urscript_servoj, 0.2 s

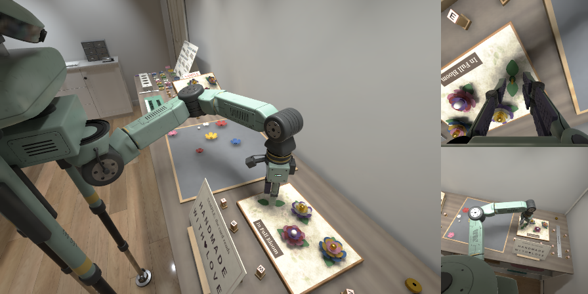R joints -24 103 83 97 76 95 135, 689 -229 915, 0 0 -100, 50 87 0, 32. Torso joints 618. Base. Camera 397 -567 1406, 29 76 -58, 92 -38 -4
servoj([-0.4115, 1.7953, 1.4496, 1.6906, 1.3323, 1.6584, 2.3590])
rq_move(187)
set_torso([0.618])
set_base([0.000, 0.000, 0.0000])

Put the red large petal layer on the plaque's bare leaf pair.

servoj([-0.4615, 1.8202, 1.4136, 1.6903, 1.2947, 1.6938, 2.3618])
rq_move(108)
set_base([0.000, 0.000, 0.0001])
